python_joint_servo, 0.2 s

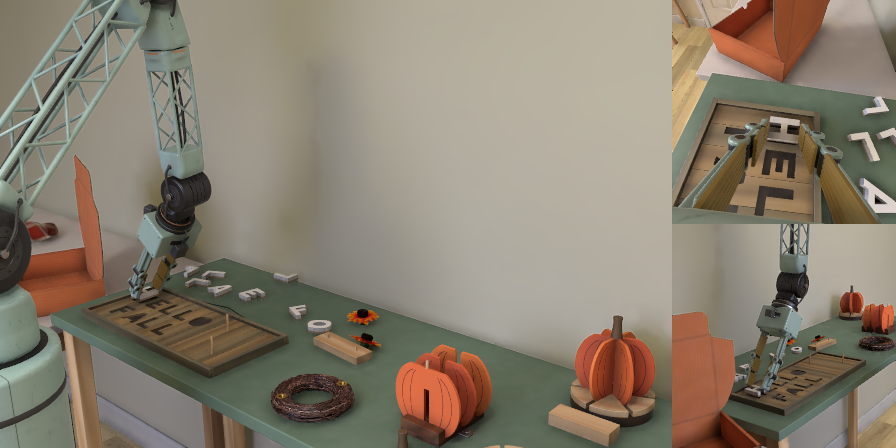R joints -17 45 130 101 35 8, 582 370 57, 0 59 -81, 100 0 0, 53. Torso joints 222. Camera -455 -1296 760, 69 67 -28, 69 -73 -3
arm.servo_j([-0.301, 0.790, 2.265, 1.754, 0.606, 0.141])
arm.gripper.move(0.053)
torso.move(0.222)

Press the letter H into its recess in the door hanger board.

arm.servo_j([-0.301, 0.798, 2.267, 1.776, 0.608, 0.124])
arm.gripper.move(0.043)
